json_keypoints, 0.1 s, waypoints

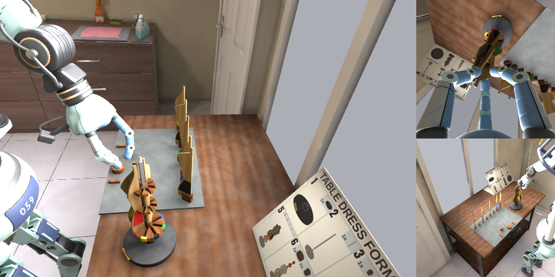R 398 -72 320, 39 -12 -91, 1 99 -13, 20, tips 0 -18 147, 15 9 146, -16 9 147. Base. Camera 554 -508 717, 8 79 -61, 100 -4 7
{"arm": {"points": [351.0, -56.8, 429.3, 398.1, -91.5, 322.6, 398.7, -52.1, 317.5], "thumb": [0.0, -18.1, 146.9], "index": [15.3, 8.8, 146.4], "middle": [-15.6, 8.7, 146.8]}, "base": [0.0, 0.0, 0.000]}

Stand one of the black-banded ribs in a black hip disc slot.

{"arm": {"points": [354.2, -7.9, 415.3, 398.7, -44.5, 308.3, 403.8, -6.0, 304.4], "thumb": [0.0, -18.0, 146.9], "index": [15.4, 8.8, 146.4], "middle": [-15.2, 8.6, 146.7]}, "base": [0.7, 0.4, 0.000]}
